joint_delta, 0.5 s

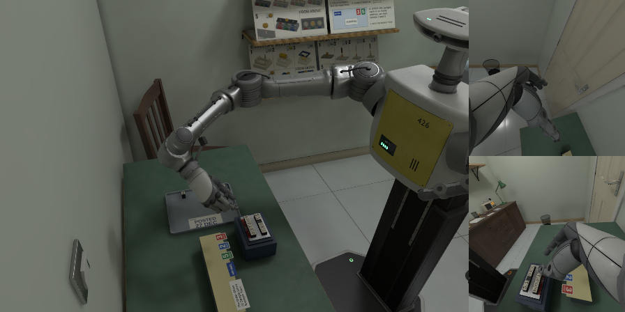R joints 76 44 -72 66 144 -84 -32, 608 -124 217, -71 13 -70, 19 98 -1, 12, tips 15 30 134, 16 71 136, 7 46 80, -11 44 71. L joints 17 126 16 113 -83 77 -46, 501 379 583, 68 -32 -66, -19 -94 27, 104, tips 9 10 133, 25 -112 135, 6 -113 135, -11 -113 131. Torso joints 761. Base. Camera 888 542 939, -31 -73 -61, -92 39 0

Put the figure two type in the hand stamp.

R490497515481506509527501t500500500i500500500m500500500r500500500 L499502501497503500498500 T498 B500500500
